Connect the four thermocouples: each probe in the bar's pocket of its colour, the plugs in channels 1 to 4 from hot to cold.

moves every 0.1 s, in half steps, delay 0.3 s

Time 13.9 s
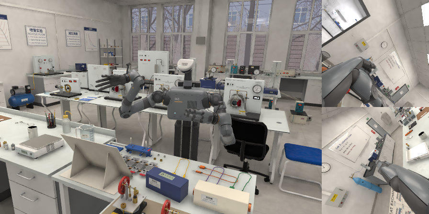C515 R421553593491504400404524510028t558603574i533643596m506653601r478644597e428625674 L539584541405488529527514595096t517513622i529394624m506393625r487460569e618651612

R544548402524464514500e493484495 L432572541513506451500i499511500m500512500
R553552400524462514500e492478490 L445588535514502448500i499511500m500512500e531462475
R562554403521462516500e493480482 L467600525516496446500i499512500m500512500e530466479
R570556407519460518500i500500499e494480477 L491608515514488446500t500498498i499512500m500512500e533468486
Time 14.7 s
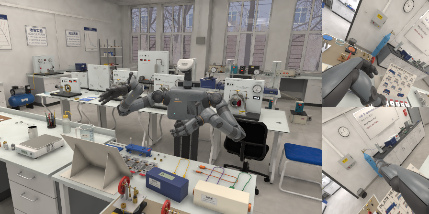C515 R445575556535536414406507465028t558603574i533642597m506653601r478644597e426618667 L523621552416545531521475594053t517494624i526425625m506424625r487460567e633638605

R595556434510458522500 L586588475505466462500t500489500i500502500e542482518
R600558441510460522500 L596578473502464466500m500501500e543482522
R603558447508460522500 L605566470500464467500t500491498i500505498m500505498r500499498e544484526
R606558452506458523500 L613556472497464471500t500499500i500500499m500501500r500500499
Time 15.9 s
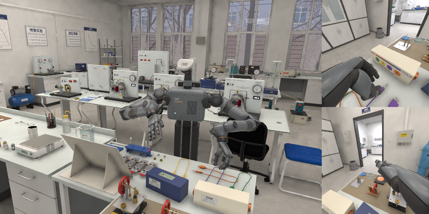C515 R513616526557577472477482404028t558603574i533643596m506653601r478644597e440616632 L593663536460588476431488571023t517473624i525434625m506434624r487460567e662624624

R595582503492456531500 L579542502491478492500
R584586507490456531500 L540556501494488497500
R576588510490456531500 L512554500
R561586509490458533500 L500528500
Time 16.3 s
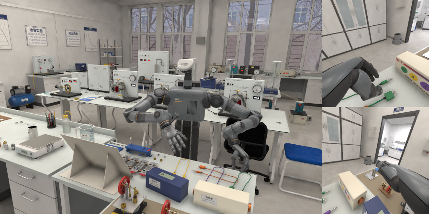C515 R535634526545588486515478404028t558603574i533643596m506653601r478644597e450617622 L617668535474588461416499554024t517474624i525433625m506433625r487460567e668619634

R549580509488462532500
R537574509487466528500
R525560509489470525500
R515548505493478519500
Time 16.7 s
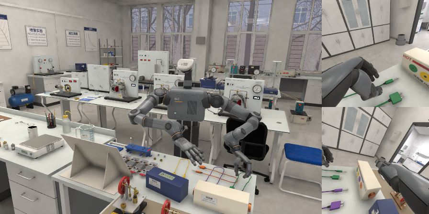C515 R547652528528596491546478414028t558603574i533643596m506653601r478644597e457617617 L618675535475588460415500552024t517474624i525433625m506433625r487460567e667622635

R508530501494486511500
R502514500497494506500
L500500500
R500498502500500500500
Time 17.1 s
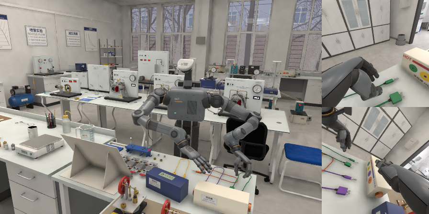C515 R552665529513598488566482427028t558603574i533643596m506653601r478644597e463617614 L618675535475588460415500552024t517474624i525433625m506433625r487460567e667622635

hold
L499504494505500497500
R500500500 L497512481512502492500
L496520467521502487500
L495526459526502482500
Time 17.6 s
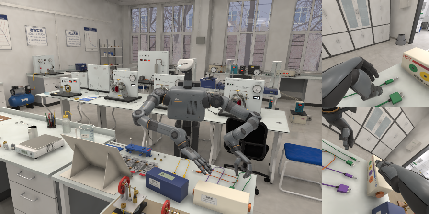C515 R552665529512598487567482428028t558603574i533643596m506653601r478644597e464617613 L618676535476588460415500552024t517474624i525433625m506433625r487460567e667622634

L492528456528502483500
L492528454529502483500e450506426
Re498492498 L493532458528502483500e451492424
L495540462525502484500e453486433
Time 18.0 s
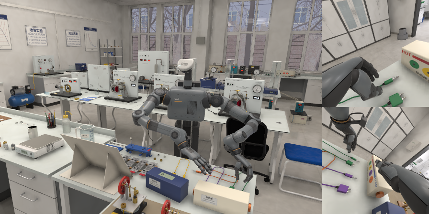C515 R552665529512598487567482428028t558603574i533643596m506653601r478644597e464617613 L618681528485596476416500554024t517474624i525433625m506433625r487460567e659626621

L495542473519502487500e459486446
L499538486e477492471
L501528496e491500492
L502514502
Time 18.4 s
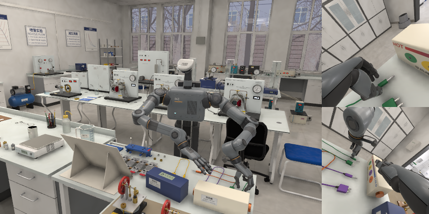C515 R552665529512598487567482428028t558603574i533643596m506653601r478644597e463616613 L617689520497600497417499555024t517474624i525433625m506433625r487460567e649623606

hold
Lt501500500
hold
L501512504502500498500t501494500i500504500m500504500
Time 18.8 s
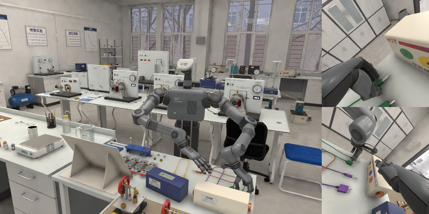C515 R552665529512598487567482428028t558603574i533643596m506653601r478644597e463616613 L616692519498600498417500556024t516474624i525433625m506433624r487460567e648623605

L501508508506500499500
L501506508506500501500i500505500m500504500
Lt499495500i500505500m500504500
L501506504t499495500m500504500
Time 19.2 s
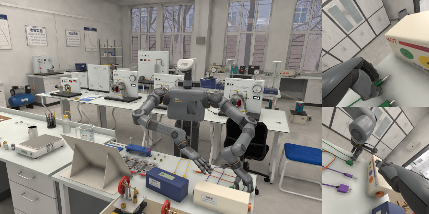C515 R552665529512598487567482428028t558603574i533643596m506653601r478644597e463616613 L616692519498600499417499556021t517472624i525435625m506435624r487460567e648623605

Lt499495500i500505500m500504500
Lt500500499i499505500m500500501
Lt500494498i500503499m500502499r500500499
Lt501488496i500505498m500505498r500500497
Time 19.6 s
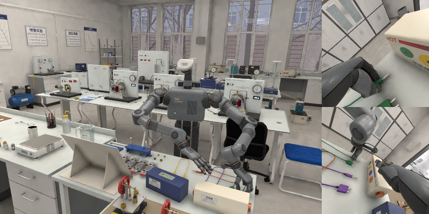C515 R552665529512598487567482428028t558603574i533643596m506653601r478644597e463616613 L616692520498600501417498556012t517467624i525439625m506439624r487460567e648623605

L499508504502500500500t502482494i499507497m500507496
R505504493 L499496504t502484495r500500497
R516512479 L497476504i499508497m500507497r500500497
R529522465 L496456501500496500500r500500497
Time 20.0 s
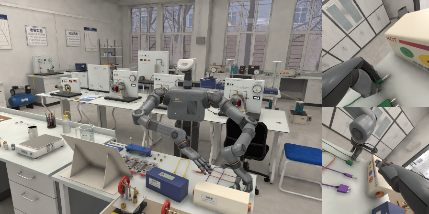C515 R552665529512598487567482428028t558603574i533643596m506653601r478644597e463616613 L616692520498600501417498556009t517465623i525440625m506440625r487460565e648623605

R536528456 L489446502500488500500r500500497
R537528454 L485452503500484500500
R530524459 L485472503500484500500r500500497
R519516471 L487490502500488500500e490494488
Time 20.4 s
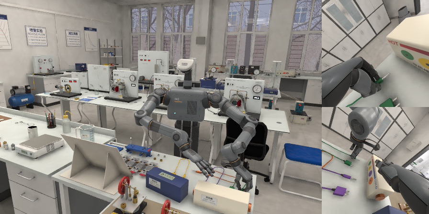C515 R557669523512599487567483428028t558603574i533643596m506653601r478644597e473617609 L615686520498600501416498553008t517465623i525440624m506441624r487460561e649620604

R508508487 L494498501500494500500e496490491
R502502498 Lr500499499e501490496
hold
hold
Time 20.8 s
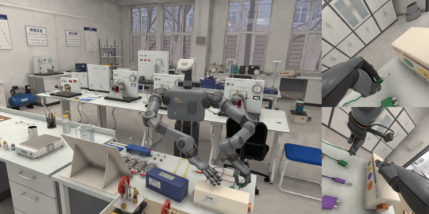C515 R562673516512599488567483428028t558603574i533643596m506653601r478644597e482617607 L613681521498600501411498545008t517465623i525440624m506441624r487460559e647619602

Lr500499499
hold
R500500498 L496502491t503479492i499511496m500510495r500499499
R505502495 L484504475t503476490i499512495m500512494
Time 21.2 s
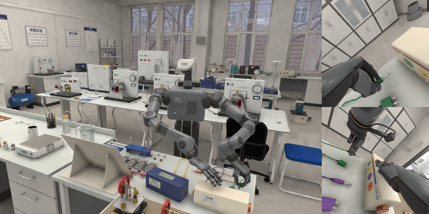C515 R563673516512598487567482428028t558603574i533643596m506653601r478644597e483617607 L612681521498600501410498544008t517465623i525440624m506441624r487459557e647617601

R510504490 L475508461t503475490i499513495
R515506486 L473510457500498502500r500499500e457496468
R517508485 L478508462e463488471
R517510485 L487502471498500500500
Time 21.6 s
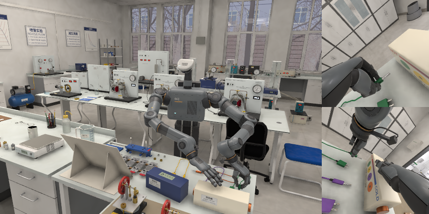C515 R563674515512598487567482428028t558603574i533643596m506653601r478644597e484617607 L610681517498600501410498544007t517464623i525441624m506441624r486458557e644618599

R517510487 L491498482
R514510488 L494498489
R512510488 L494500491
R508512491 L494500487
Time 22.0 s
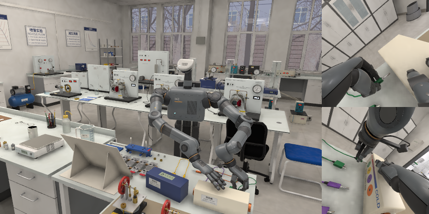C515 R567676511512598487567483428028t558603574i533643596m506653601r478644597e493616605 L606683509498600501410498544007t517464623i525441624m506441624r486457557e635617593

R505510493 L492498486
R505508495 L492498486
R503506496m500499502 L494500487e486490489
L496500487e488488490
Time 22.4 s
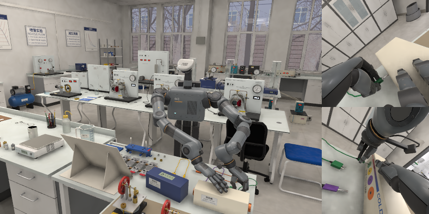C515 R569678509512598487567483428028t558603574i533643596m506653601r478644597e499616606 L605683507498600501410498544007t517464623i525441624m506441624r486457557e633617592

Rr500501499 L494500487e487490492
Rr500500499 L493500484
R500504500 L494500487
Rr500499500
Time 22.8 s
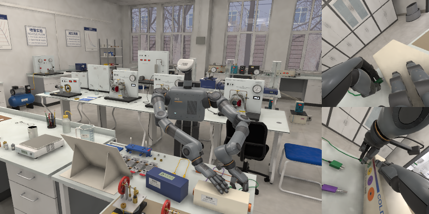C515 R570679508512598486567482428029t558603574i533643596m506654600r478645597e502616606 L604683504498600501410498544007t516464623i525441624m506441624r486457557e629615589

hold
Lt506476490
hold
R500504500 L499500496498500502500t503486495i499507498m500507497
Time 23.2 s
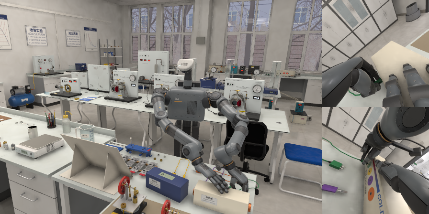C515 R570679509512598486567481428029t558603574i533643596m506654600r478644597e502616606 L603683503498600501410498544007t516464623i525441624m506441624r486457557e628614588

R500506500 L498500498494500501500t500499500i500501500m500501500
R500510500 L503502505487500502500t499501500i500499500m500499500
R500512502m500497503 L511508516481500503500t500501500i500498500m500498500
Rr500501500 L514512523481500503500t500501500i500498500m500498500
Lt500502500i500497500m500497500
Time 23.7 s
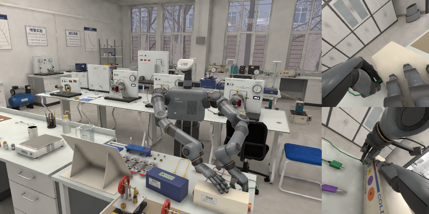C515 R570679508513598486567481428029t558603574i533643596m506654600r478644597e502617606 L603683503497600497410499544009t516466624i525441625m506441624r486457557e631615590

R500508500i500500501m500495505r500499502 L508504503m500499500
R500508500m500495506r500499501 Lt499501499i500500499
Ri500499502r500499500 Li500501500
L500502498t499499499i500501500
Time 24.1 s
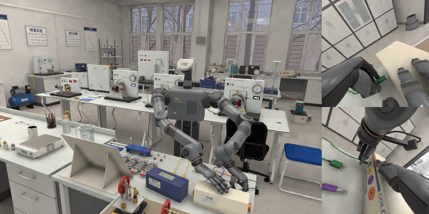C515 R570680508513598485567480428030t558603574i533643595m506655598r478646596e502617606 L605684506496599487410502544014t516469624i525438625m506438624r486457557e637615593

Ri500498502m500494507r500498502 Lt500499499
L501504496
R498508502m500493507r500499501 L499504496t500498500
Rm500493507r500498502
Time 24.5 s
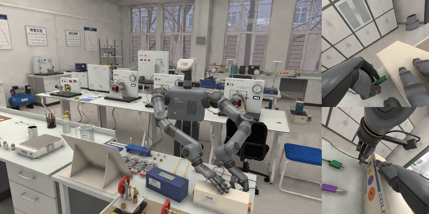C515 R570680508513598485567480428030t558603574i533644596m506655599r478645596e502617606 L605684506496599487410502544015t515469623i525438624m506438624r486457557e637615593

Rm500493507
Rr500499502
R497510504m500493508 Lt502500500i500501500m500502500r500503510
R497516506r500498503 Lt502501500i500504500m500504500
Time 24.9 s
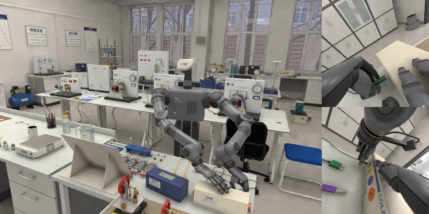C515 R570680508514598485567479428029t558603574i533643596m506654600r478644597e502617606 L605684506496599487410502544014t515469623i525438624m506438624r486457557e637616593

R495526505r500499502 Lm500504500
R492544509 Li500504500m500504500
R492560513r500499501e521508506 Li500501500m500504500
R490570512m500491511r500497503e529502507 L498504489500498500500i500499500m500504500
R489572514i499495506m500489513e534502504 L495506483m500505500
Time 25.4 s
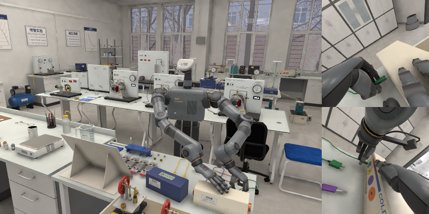C515 R570681508515597483567478429030t558603574i534644595m506656598r478646596e502619607 L605684506496599487410502544012t517470623i525441625m506442624r487460566e637616593

R491566517i499492510m500488515e528502505 L494508477t500496499i500503499m500501499
R492558521523502516500i499490513m500485518r501492510e520500502 L494510475t501483495i499510497m500507496r500500498
R494554523i498488516m500484520r501491512e516498501 L493510472t503471488i499516494m500512492r500500497
R494554523i498487517m500482521r501489514 L491506472t505467485i499517493m500516491
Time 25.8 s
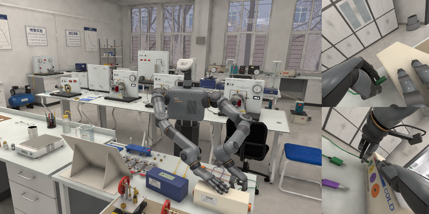C515 R570685508519595477566470431036t558603574i534650586m506661590r477651588e502620607 L604683505496599486410503543011t517470623i525440625m506445625r487460566e634616592

R493554525i498486517m500481522r501488515 L491506472i499517493r500500497e482490487
R495554528i498487517m500479523r502487515 L491506472t505468486r500500497e482484487
Ri498486517m500478524r502486516 L494504477t505468485i499518492
R495556526i498485518m500477525r502485516 Lt505467485m500516491r500500497
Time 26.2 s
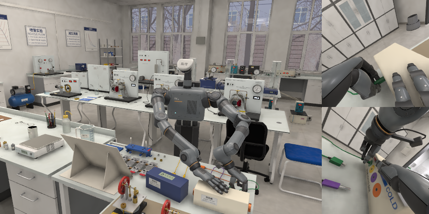C515 R570685509521595477564469430036t558603574i534650586m506661590r477651587e501620607 L604684503497599487410503543006t516466622i524443624m506446624r487460564e632616591

R494540519i498484518m500476525r502485516 L495504481
R494518511i498484518m500475526 L497504483
R495486503i498483518m500473526 L498506487i498518493r500499498
R496460497i498483516m500473524r502487512 L499504494
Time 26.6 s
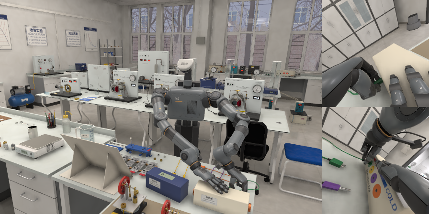C515 R571685509520595477564470429035t558603574i534649589m506660592r477650589e500620607 L603684502497599487409502542006t516467623i524443624m506446624r487460561e631614589

R496470497i498486511m500476520r501488510 L501504494
R496490501i499496503r500500501 Lt505466485i498519492m500517491r500499498
R498502502i501508493m500487509r499507495 L501506494
Ri501511491m500492505r499509493
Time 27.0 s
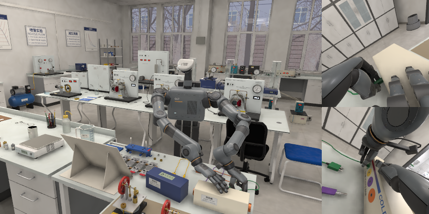C515 R571678508515597483566477428021t558603574i532635605m506646609r479637603e499615605 L603684502496599487410502543005t516467623i524443625m506446624r487459558e632614590

Ri501509492m500494504r499506494 Lt505465484m500517490r500499500
Ri501506494m500495503r500504496 L499504496500500500500
Ri501504496m500496503r500503497
Rm500499501 L499504496
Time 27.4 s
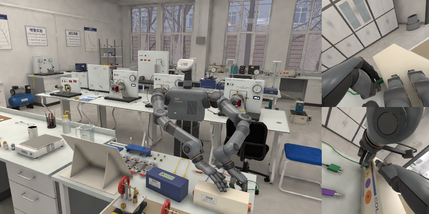C515 R570675508513598485566480428018t558603574i532636603m506640614r479640601e499613604 L603684502496599487410502543005t516467623i524444625m506447624r487458556e632614590

Rm500498501
Rm500500499 L500502498500500500500
Rm500501499
R498506500m500504497
Rm500501500
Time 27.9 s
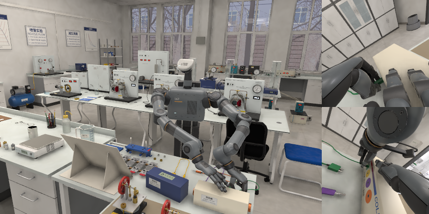C515 R570676508513598486567481428023t558603574i533643597m506642612r478644597e499613604 L603684502496599487409502542005t516467623i524443625m506446625r486457557e633614590

Rm500501500
Rm500501500 L500502498
Rm500502498
Rm500502497
